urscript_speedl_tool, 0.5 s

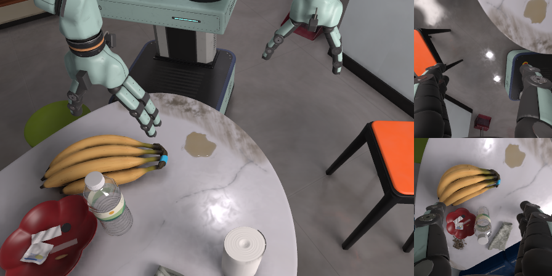R -205 499 453, 0 100 0, 97 0 -25, 152, tips 0 -92 177, 15 90 178, -15 90 178. L 247 518 672, 0 100 0, -97 0 25, 152, tips 0 92 177, 15 -91 178, -15 -91 178. Camera 1228, -1 79 62, 100 1 0

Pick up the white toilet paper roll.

speedl(in_tool([0.000, 0.000, 0.000, 0.00, 0.00, 0.00]), a=5) # right
rq_move(0) # right
set_thumb([0.000, 0.000, 0.000]) # right
set_index([0.000, 0.000, 0.000]) # right
set_middle([0.000, 0.000, 0.000]) # right
speedl(in_tool([0.037, 0.003, 0.005, -0.01, 0.04, 0.02]), a=5) # left
rq_move(19) # left
set_thumb([0.000, -0.022, 0.000]) # left
set_index([0.000, 0.022, 0.000]) # left
set_middle([0.000, 0.022, 0.000]) # left
